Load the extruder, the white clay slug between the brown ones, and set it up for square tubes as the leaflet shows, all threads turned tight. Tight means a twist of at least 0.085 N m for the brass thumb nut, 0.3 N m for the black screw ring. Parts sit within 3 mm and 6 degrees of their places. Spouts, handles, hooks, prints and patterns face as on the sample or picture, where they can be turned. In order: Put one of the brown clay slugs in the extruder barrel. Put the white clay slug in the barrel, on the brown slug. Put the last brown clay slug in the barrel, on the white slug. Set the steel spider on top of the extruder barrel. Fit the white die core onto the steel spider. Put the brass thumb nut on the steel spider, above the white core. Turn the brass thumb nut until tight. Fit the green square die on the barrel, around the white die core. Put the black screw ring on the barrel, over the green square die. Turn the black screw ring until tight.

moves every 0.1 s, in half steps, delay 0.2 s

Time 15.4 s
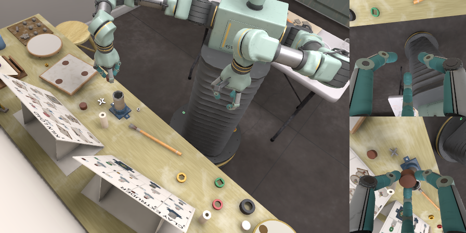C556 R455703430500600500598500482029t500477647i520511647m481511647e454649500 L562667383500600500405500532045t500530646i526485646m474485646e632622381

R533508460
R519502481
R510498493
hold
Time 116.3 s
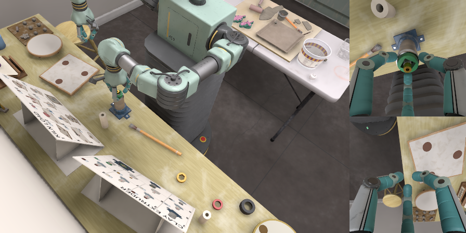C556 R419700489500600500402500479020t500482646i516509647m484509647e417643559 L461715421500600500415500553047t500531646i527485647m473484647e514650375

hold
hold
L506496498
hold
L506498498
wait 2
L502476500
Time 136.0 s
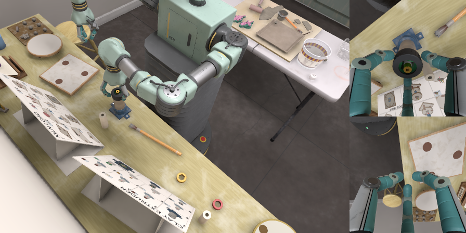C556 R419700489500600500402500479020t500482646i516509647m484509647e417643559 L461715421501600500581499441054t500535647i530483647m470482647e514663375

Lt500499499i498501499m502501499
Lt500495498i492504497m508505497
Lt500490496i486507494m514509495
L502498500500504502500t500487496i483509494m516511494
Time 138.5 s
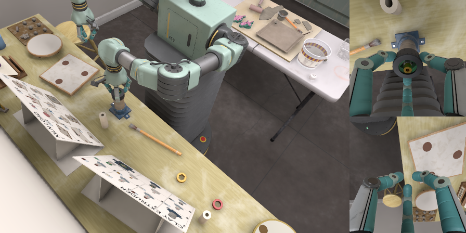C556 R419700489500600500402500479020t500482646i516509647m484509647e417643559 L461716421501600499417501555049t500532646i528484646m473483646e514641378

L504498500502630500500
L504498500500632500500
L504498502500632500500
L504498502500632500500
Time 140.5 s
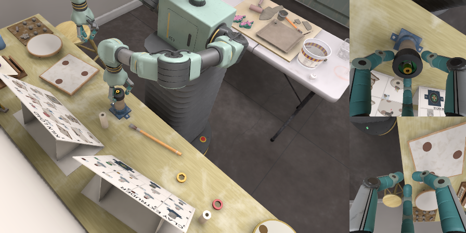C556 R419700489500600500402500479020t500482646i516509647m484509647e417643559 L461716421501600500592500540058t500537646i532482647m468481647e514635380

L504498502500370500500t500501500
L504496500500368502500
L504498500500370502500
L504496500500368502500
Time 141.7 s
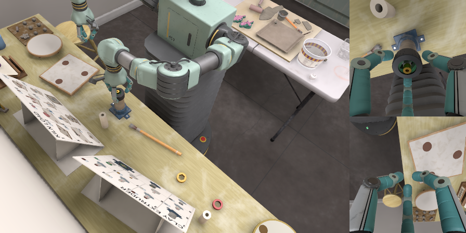C556 R419700489500600500402500479020t500482646i516509647m484509647e417643559 L461716421501600499411501545060t500538646i533481647m467481647e514642377

L504498502500368500500
L502496500498370500500
L502498500498370500500
L502498500498370500500
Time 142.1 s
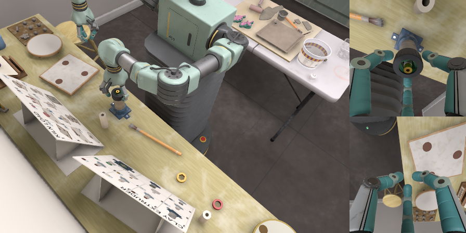C556 R419700489500600500402500479020t500482646i516509647m484509647e417642559 L461716421500600500409500459060t500538646i533481647m467481647e514647376

L502498502500368502500
L504498502500368502500
L504498500500368500500e500538496
L504498500500370500500
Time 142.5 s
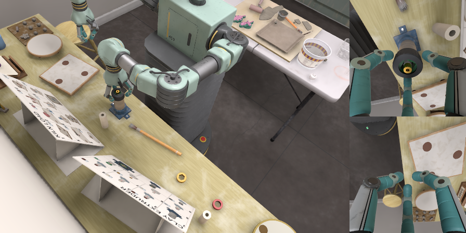C556 R419700489500600500402500479020t500482646i516509647m484509647e417642559 L461716421501600499455500411060t500538646i533481647m467481647e514650375

L502496500500370500500
L502496500498370500500
L504498500498372500500t500496500i496502500m503502500
L504498500498388500500m504503500
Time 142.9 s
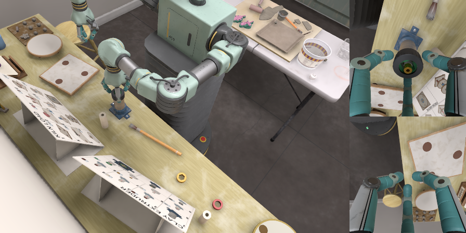C556 R419700489500600500402500479020t500482646i516509647m484509647e417642559 L461715421500600500540500409060t500538646i533481647m467481647e514658375

L504498502500412502500t500496500i496502500
L504498502500446500500t500496500i496502500m504502500
Lt500496500i499500500m504503500
Lt500498500i497502499m503502499
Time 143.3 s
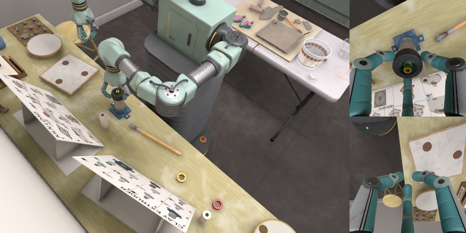C556 R419700489500600500402500479020t500482646i516509647m484509647e417642559 L461715421500600499587499451053t500534646i530483647m470483647e514662375

Lt500494498i491505497m509506497
Lt500489496i485509494m515509494
L502498500500504502500t500488496i483509494m516510494
L502496500500526502500t500488496m516510494
L504496500500552500500
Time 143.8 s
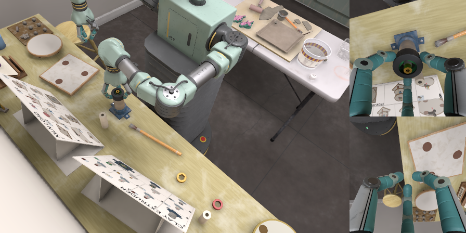C556 R419700489500600500402500479020t500482646i516509647m484509647e417642559 L461716421501600499590499456049t500532646i528484646m472483646e513662375

L504496500500588500500
L502498500500614500500i485510494m517509494
L502498500502630500500
L502498500502636500500
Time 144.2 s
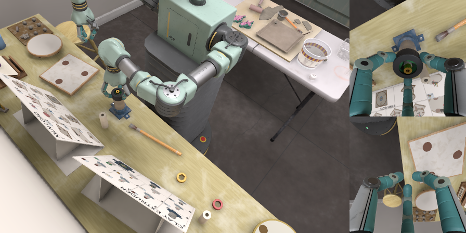C556 R419700489500600500402500479020t500482646i516509647m484509647e417642559 L461716421501600499576499435049t500532646i527484646m471484646e513660375

L504498500502638500500
L504498500500638500500
L502498500500638500500e496476506
L502498502500636500500
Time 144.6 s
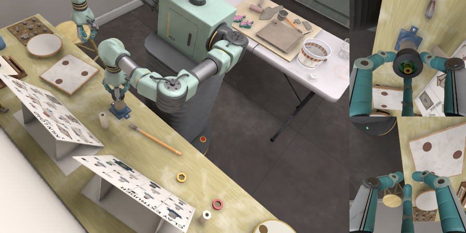C556 R419700489500600500402500479020t500482646i516509647m484509647e417642559 L461716421500600500496500400049t500533646i528484646m472484646e514652375

L502498502500638500500
L504498500500638500500
L502498502500638498500
L502498502502636498500
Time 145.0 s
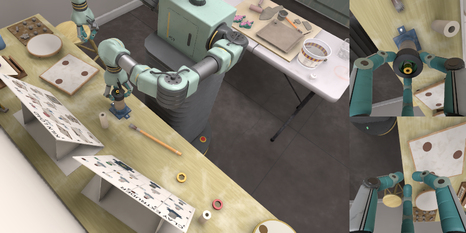C556 R419700489500600500402500479020t500482646i516509647m484509647e417643559 L461716421500600499424500435049t500532646i528484646m472484646e514648376

L502498502502636498500
L504498500502638500500
L504498500500638500500
L504500502500638500500
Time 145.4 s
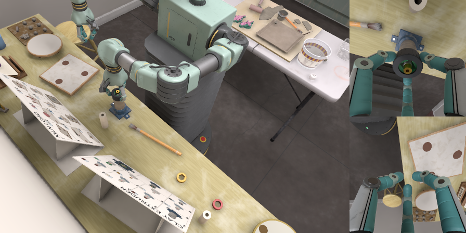C556 R419700489500600500402500479020t500482646i516509647m484509647e417643559 L461716421501600500400501501049t500532646i528484646m473484646e514644377

L504500502500638500500
L504500500502638500500
L504500500502638500500
L504500500500636498500
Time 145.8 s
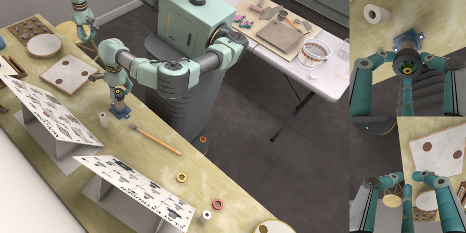C556 R419700489500600500402500479020t500482646i516509647m484509647e417643559 L461716421500600499433501574049t500532646i528484646m473483646e514640378

L504500502500636500500
L502500502500634500500
L504500500500618500500
L504500500500594500500
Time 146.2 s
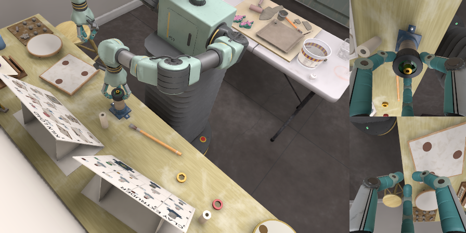C556 R419700489500600500402500479020t500482646i516509647m484509647e417643559 L461716421500600500518500598049t500532646i528484646m472483646e514636379

L504500502500558500500
hold
hold
L504500500
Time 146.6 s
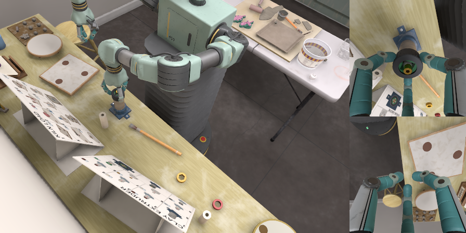C556 R419700489500600500402500479020t500482646i516509647m484509647e417643559 L461716421500600500563500577049t500532646i528483646m472484646e514635380

Li486512494m518507493
L504500500500504500500
L504500500500518500500
L504500500500540500500
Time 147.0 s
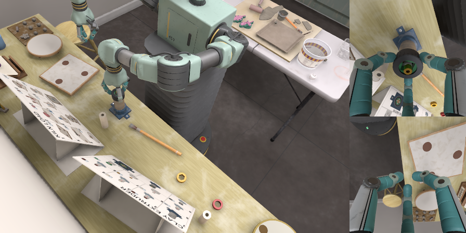C556 R419700489500600500402500479020t500482646i516509647m484509647e417643559 L461716421500600500566500575049t500532646i527483646m471485646e514635380

L504500500500566500500
L504500500500586500500
L504500500500598500500i487513495m519505494
L504500500500600500500
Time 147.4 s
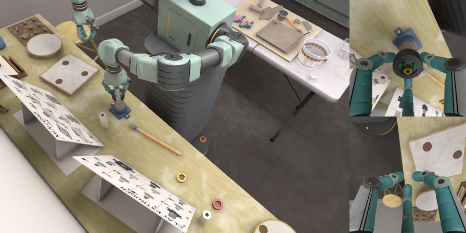C556 R419700489500600500402500479020t500482646i516509647m484509647e417643559 L461716421500600500583500556049t500532646i527483646m471485646e514634380

L504500498498590500500i492517495m523500494
L506500494498574500500i496522495m527494493
L504498494500550500500i499525495m529490494
hold
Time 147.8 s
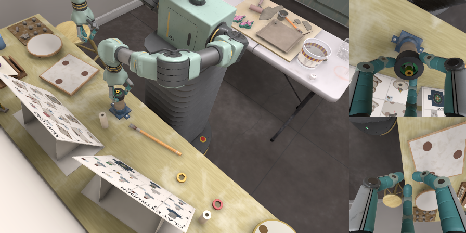C556 R419700489500600500402500479020t500482646i516509647m484509647e417642559 L461716422501600500599499512049t500532646i518477645m464494646e513634381

hold
hold
hold
Lt499492497i497520496m519493496
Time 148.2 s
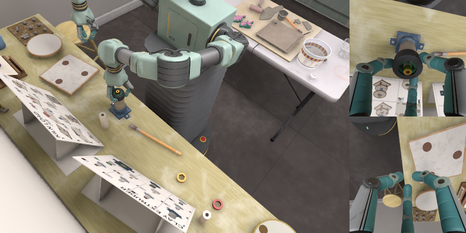C556 R419700489500600500402500479020t500482646i516509647m484509647e417643559 L461716421501600500600499494048t500531646i518474645m467496645e513633381

Lt500497499i498505499m505499499
Lt500501500i501500500m499499500
Lt500502500i503500500m499498500
Lt500503500i505500500m499496500
Lt500504500i506500501m498496501
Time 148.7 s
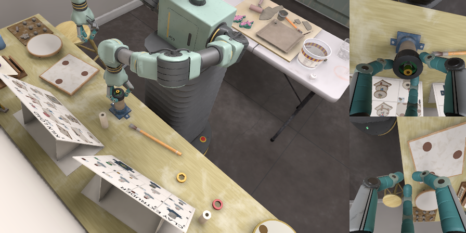C556 R419700489500600500402500479020t500482646i516509647m484509647e417643559 L461716421501600500600499492052t500533646i517472644m464498645e513633381

Lt500505500i511503501m499491501
Li510505502m501490502
Lt500501501i508506502m502490501
Li505505501m502493501
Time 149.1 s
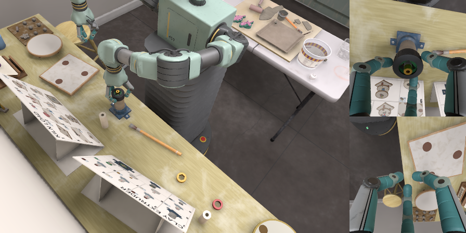C556 R419700489500600500402500479020t500482646i516509647m484509647e417643559 L461716421501600500600499490059t500538646i526474645m464491646e513633381

hold
Li502502500m501497500
Li501501500
hold
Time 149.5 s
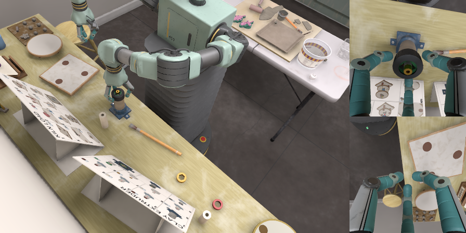C556 R419700489500600500402500479020t500482646i516509647m484509647e417643559 L461716421501600500599499490061t500538647i533480647m467482647e513633381

L504494500
L504482500
L504464500500498502500
L504438502500490502500
L504418502500480502500t500504500i503499500m497498500
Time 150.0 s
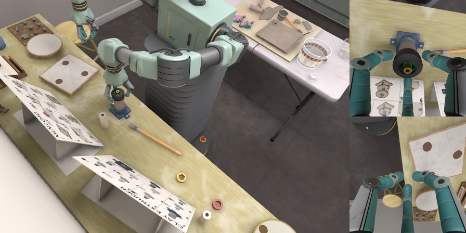C556 R419700489500600500402500479020t500482646i516509647m484509647e417643559 L461714421501600500600499490061t500538647i533480647m467481647e514632381

L508404505500468500500t500510500i509496500m492495500
L513402509500458500500i508496500
L515410511500454500500
L515424511500452500500
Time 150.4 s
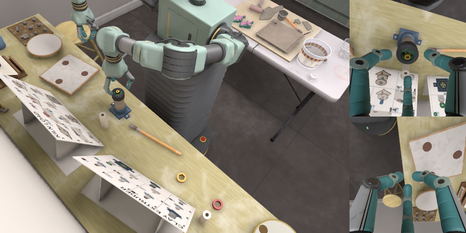C556 R419700489500600500402500479020t500482646i516509647m484509647e417643559 L462699422500600500600500506075t500546647i539478647m461477647e518622382

L513442509500458500500
L511460507500466500500
L508476503500480500500m499500500
hold
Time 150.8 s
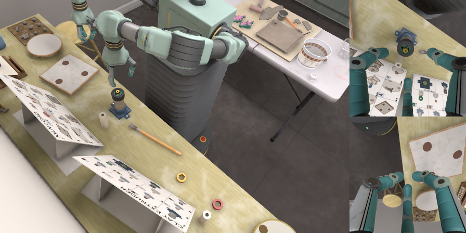C556 R419700489500600500402500479020t500482646i516509647m484509647e417643559 L464688423500600499595500532079t500548647i541476647m459476647e521616384

hold
hold
L504498500500500500500
hold
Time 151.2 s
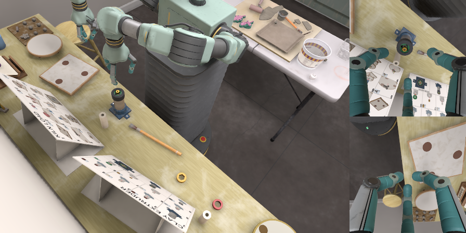C556 R419700489500600500402500479020t500482646i516509647m484509647e417643559 L464687424500600500593500536079t500548647i541476647m459476647e521615385

hold
hold
hold
hold
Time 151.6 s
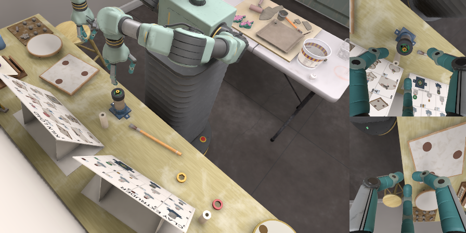C556 R419700489500600500402500479020t500482646i516509647m484509647e417643559 L464687424500600500593500536079t500548647i541476647m459476647e521615384

hold
hold
hold
hold
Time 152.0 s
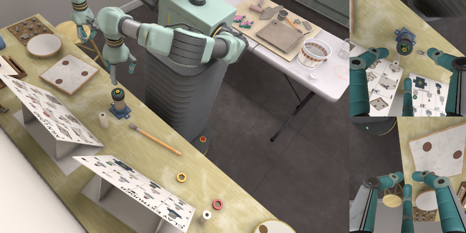C556 R419700489500600500402500479020t500482646i516509647m484509647e417643559 L464687424500600499593500536079t500548647i541476647m459476647e521615384

done
